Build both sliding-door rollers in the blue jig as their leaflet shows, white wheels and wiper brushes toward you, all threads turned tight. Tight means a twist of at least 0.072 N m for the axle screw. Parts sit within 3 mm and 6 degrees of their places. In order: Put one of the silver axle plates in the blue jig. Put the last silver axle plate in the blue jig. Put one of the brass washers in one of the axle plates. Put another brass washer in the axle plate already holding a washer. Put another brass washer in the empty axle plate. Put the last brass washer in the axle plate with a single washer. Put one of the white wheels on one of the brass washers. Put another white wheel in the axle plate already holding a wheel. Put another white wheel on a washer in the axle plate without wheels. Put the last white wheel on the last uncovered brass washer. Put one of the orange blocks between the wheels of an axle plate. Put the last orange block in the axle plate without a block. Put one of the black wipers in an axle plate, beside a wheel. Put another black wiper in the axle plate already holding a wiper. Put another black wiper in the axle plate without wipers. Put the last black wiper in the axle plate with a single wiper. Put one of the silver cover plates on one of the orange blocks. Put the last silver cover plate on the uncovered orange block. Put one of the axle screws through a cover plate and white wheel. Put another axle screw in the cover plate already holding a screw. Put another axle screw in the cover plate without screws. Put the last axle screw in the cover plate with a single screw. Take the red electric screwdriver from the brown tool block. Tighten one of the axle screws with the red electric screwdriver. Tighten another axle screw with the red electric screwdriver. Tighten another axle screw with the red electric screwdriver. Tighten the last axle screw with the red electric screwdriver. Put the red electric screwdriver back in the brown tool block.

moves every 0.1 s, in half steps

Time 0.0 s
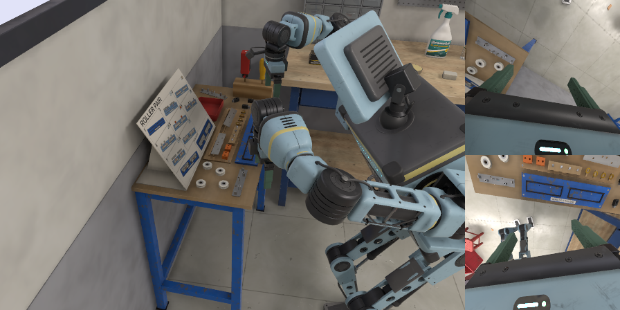C538 R536672565500600500483500599110e597630612 L525691477500600500516500401110e556647406

R500500500500500500460 L500500500500500500460
R505506506500500500460 L504502492500494500460
R513518513502500499460 L511502478500482500460
R526534526502500499460 L519504459500468500460
R537550537500500500462 L527506440500458500462
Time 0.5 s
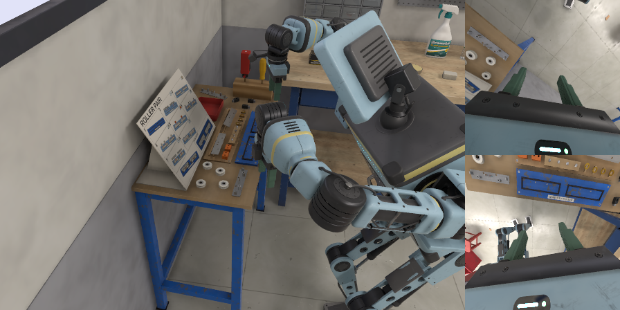C538 R539675568500600500484500599063e598635615 L527691472500600500528500404063e557647401

R536548535 L526508443500460500500
R523530522 L518504465500476500500
R513518513 L511502478499486498500
R510516512 L508502481499490498500
R512514511 L508502481500490500500
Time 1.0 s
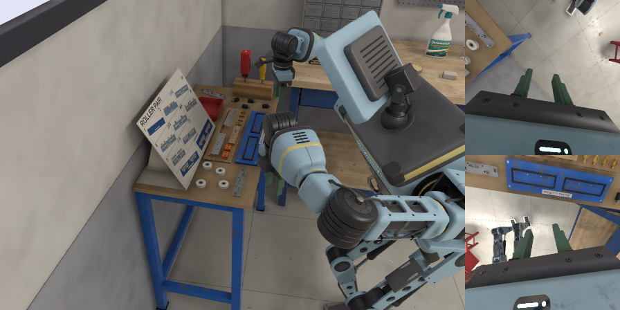C538 R545684575500600500483500599040e599656622 L532693462500600500550500413040e560647391

R510514510e497540505 L509502483500490500500
R509514508e517498502 L509502483500490500500
R512514511e534476501 L509502483500490500500
R513514513e540474502 L508502481500490500500
R513516513 L509502483499490498500
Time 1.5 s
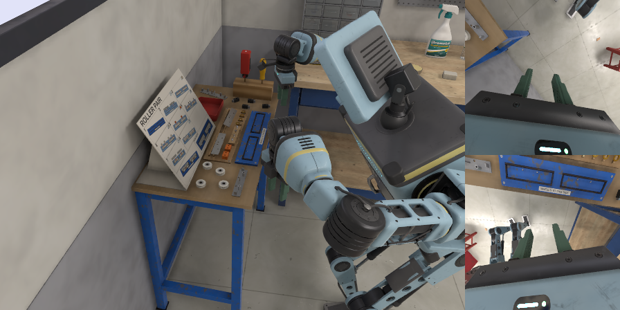C538 R548688578500600500483500599040e604657624 L534693457499600500558500418040e562647385

R518526516 L513504469500482500500
R531544529 L528508439500466500500e532494438
R536552535 L539510415502452499500
R530548527 L545510405502448499500
R511540514 L543512407499448498500
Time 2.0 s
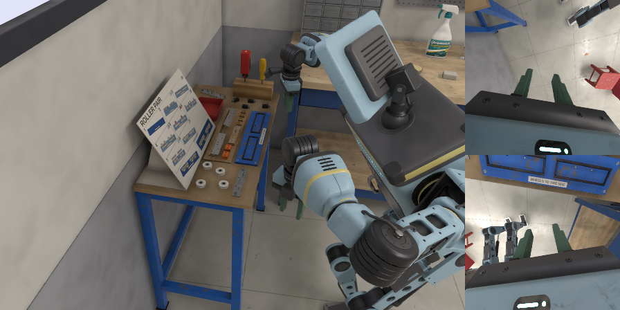C538 R555700585500600500483500599040e622647622 L544696438499600501584501445040e572648369

R494530499 L541512411499448498500
R478516485 L538510416499448498500
R461506467 L534508424499448498500e565504440
R449496459 L528508442499452498500
R445492457 L518504462500458500500
